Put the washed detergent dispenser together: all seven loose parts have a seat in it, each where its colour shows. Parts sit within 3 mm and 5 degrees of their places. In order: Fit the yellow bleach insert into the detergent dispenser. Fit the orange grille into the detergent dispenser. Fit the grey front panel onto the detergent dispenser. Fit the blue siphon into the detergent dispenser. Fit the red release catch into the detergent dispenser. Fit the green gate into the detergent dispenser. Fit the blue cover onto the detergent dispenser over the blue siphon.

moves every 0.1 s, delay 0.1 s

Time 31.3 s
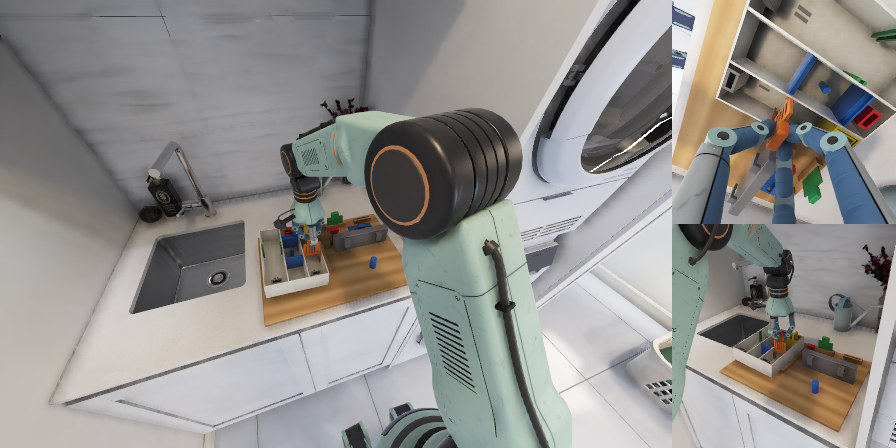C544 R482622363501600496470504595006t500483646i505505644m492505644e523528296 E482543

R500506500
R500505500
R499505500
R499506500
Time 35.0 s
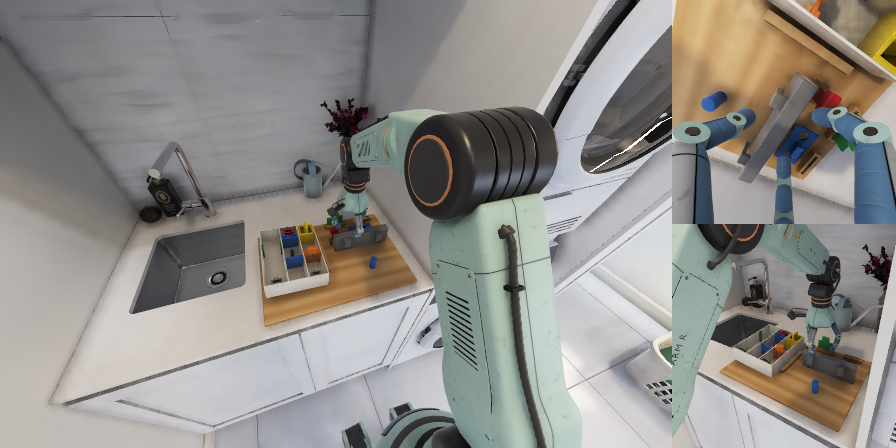C544 R514625380499600500472500596068t500458646i537521647m464521647e534529302 E482543

R515503508
R507505503
hold
R500501500
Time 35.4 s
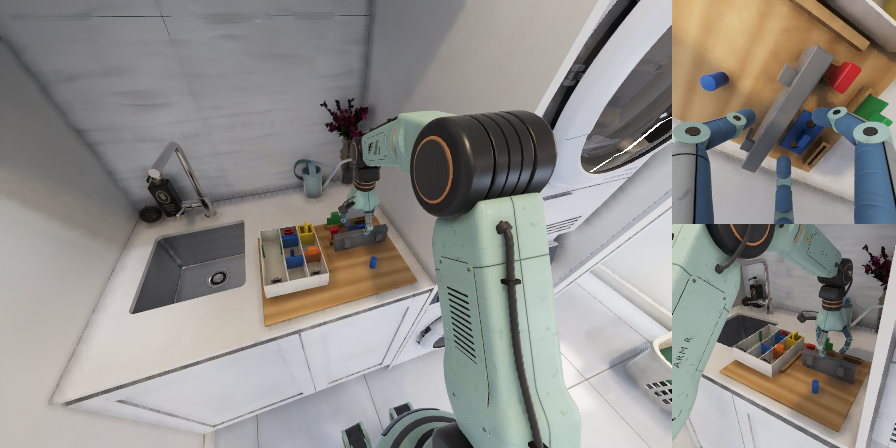C544 R520626383500600500472500596068t500458646i537521647m464521647e536531305 E482543

hold
hold
R501502500t500506500i495498500m505498500
R501505500t500510500
R502507500t500505500m505498500
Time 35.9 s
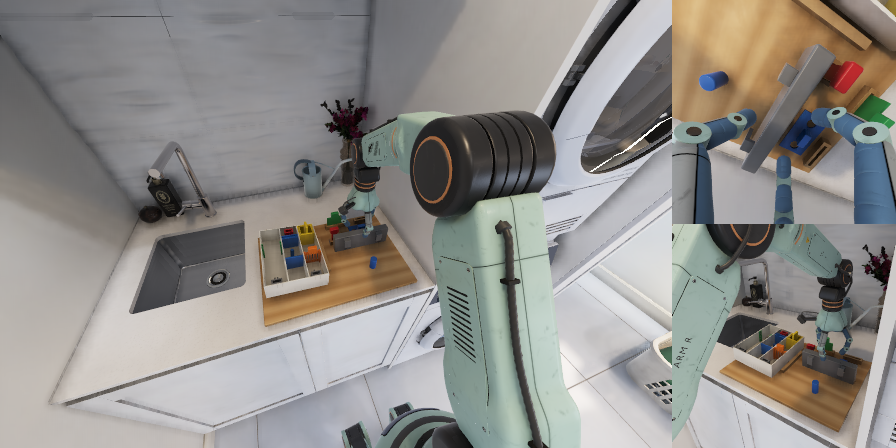C544 R520627383500600500472500596064t500461646i535520647m465520647e536531305 E482543

R502509500t500505500i495497500m505497500
R501510500i496497500
R500509500500501500500t500506499i493496498m507496498
R500507500t500501500i498499500m501499500
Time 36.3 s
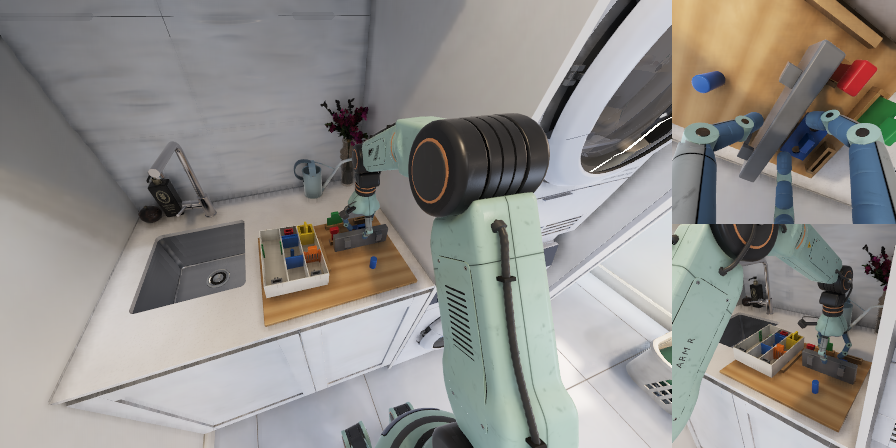C544 R521631383500600500472500596051t500467646i530517647m471517647e536532306 E482543

R500505500
R500503500
Rm499500500
hold
